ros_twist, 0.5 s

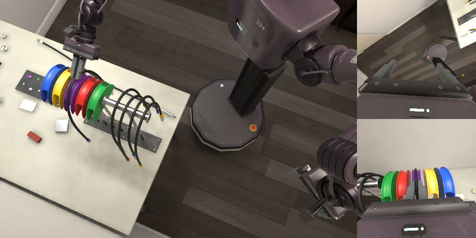R 698 -220 1280, 69 48 -54, 57 -82 -1, 8. L 327 498 1413, 0 0 -100, 0 -100 0, 110. Base. Camera 634 339 2220, -15 -24 -96, -84 54 0

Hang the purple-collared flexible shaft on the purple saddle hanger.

right_twist: {linear: {x: 0.005, y: 0.002, z: -0.009}, angular: {x: -0.01, y: 0.01, z: 0.00}}
right_gripper: {position: 0.020}
left_twist: {linear: {x: -0.001, y: 0.001, z: 0.000}, angular: {x: 0.00, y: 0.00, z: 0.00}}
left_gripper: {position: 0.110}
cmd_vel: {linear: {x: 0.000, y: 0.000}, angular: {z: 0.000}}
